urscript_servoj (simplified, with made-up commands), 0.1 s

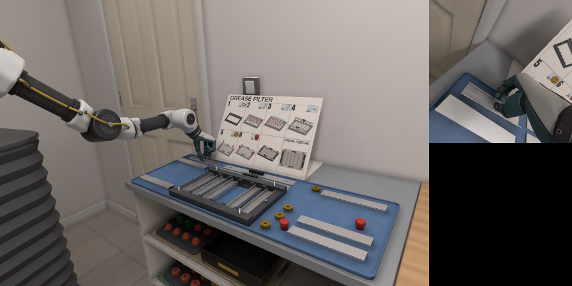R joints 40 14 46 7 -51 6, 632 -396 871, -1 0 -100, 97 -25 -1, 7, tips 15 35 125, 24 57 125, 6 58 125, -10 40 66, -22 39 59. Torso joints 441. Base. Camera -330 -943 1284, 85 43 -30, 43 -90 -7
servoj([0.7068, 0.2498, 0.7997, 0.1225, -0.8818, 0.1087])
rq_move(235)
set_thumb([0.015, 0.035, 0.125])
set_index([0.024, 0.057, 0.125])
set_middle([0.006, 0.058, 0.125])
set_ring([-0.010, 0.040, 0.066])
set_little([-0.022, 0.039, 0.059])
set_torso([0.441])
set_base([0.000, 0.000, 0.0000])

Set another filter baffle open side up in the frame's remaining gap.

rq_move(255)
set_thumb([0.015, 0.041, 0.125])
set_index([0.023, 0.053, 0.126])
set_middle([0.006, 0.054, 0.126])
set_little([-0.021, 0.039, 0.059])
set_base([0.000, 0.000, 0.0001])
